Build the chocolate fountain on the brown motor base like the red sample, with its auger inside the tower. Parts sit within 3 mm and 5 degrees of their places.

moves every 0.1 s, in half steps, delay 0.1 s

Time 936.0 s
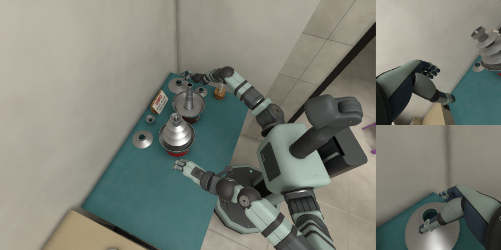C560 R492769502418558498498500600055t513493604i513584606m505537563r492534555e554693435 L501690310462590521573543448065t513500605i517422605m503422605r489421602e582646232

R488542497t500505500i500498499
R497532497t500506500i500500499
R502520499i500502498
Rt500503500
hold
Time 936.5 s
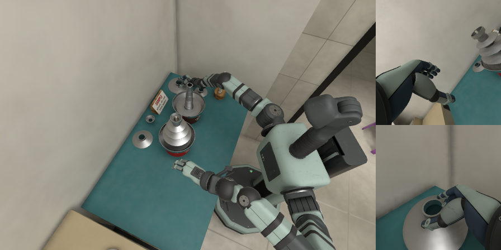C560 R490778502418557498497500600045t513500604i513578607m505537562r492534555e553701435 L501690310462590521573543448065t513500605i517422605m503422605r489421602e582646232

Ri500499499
Rt500504500i500495500
Rt500506500i500493500
Ri500494500
Rt500505500i500494500
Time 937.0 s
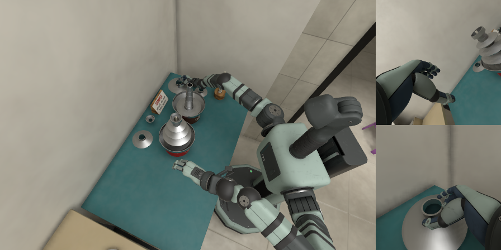C560 R490778502418557498498500600040t513503604i513575605m505537562r492534555e553701435 L501690310462590521573543448065t513500605i517422605m503422605r489421602e582646232

Rt500504500i499494500
Rt500504500i500494500
Rt500499500i500495500
Rt500502500i500497500
Rt500508500i500492500m500500498r500500498
